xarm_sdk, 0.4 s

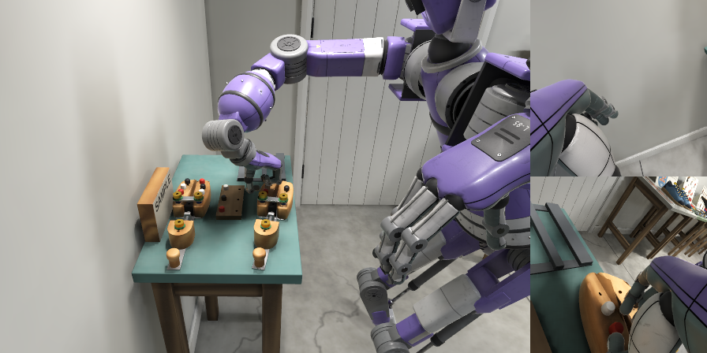R 448 -79 52, -5 -3 -100, -82 -56 6, 13, tips 18 27 106, 17 67 108, 6 44 73, -10 40 65. L 269 441 332, 0 0 -100, -98 -18 0, 96, tips 15 12 123, 21 -106 124, 4 -106 125, -13 -107 122. Base. Camera 438 709 573, 1 -85 -52, -100 -1 0
right.set_servo_cartesian([447.9, -79.4, 51.5, 176.8, 0.2, -55.7])
right.set_gripper_position(118)
right.move_thumb(17.6, 26.9, 106.0)
right.move_index(17.2, 66.8, 107.9)
right.move_middle(5.8, 43.6, 73.4)
right.move_ring(-10.4, 40.4, 65.2)
left.set_servo_cartesian([269.0, 440.7, 332.2, 179.7, 0.1, -79.8])
left.set_gripper_position(850)
left.move_thumb(15.1, 12.0, 123.1)
left.move_index(21.1, -105.7, 124.2)
left.move_middle(4.0, -106.2, 125.3)
left.move_ring(-12.5, -106.9, 121.5)
base.move(0.0, 0.0, 0.0)

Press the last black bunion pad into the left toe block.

right.set_servo_cartesian([483.7, -82.1, 45.3, 177.4, 0.1, -26.4])
right.set_gripper_position(115)
right.move_thumb(17.6, 27.2, 106.0)
right.move_index(16.8, 66.9, 107.7)
right.move_middle(5.7, 43.8, 73.7)
right.move_ring(-10.4, 40.4, 66.0)
left.set_servo_cartesian([269.3, 440.8, 332.0, 179.7, 0.1, -79.8])
base.move(0.0, 0.1, 0.0)
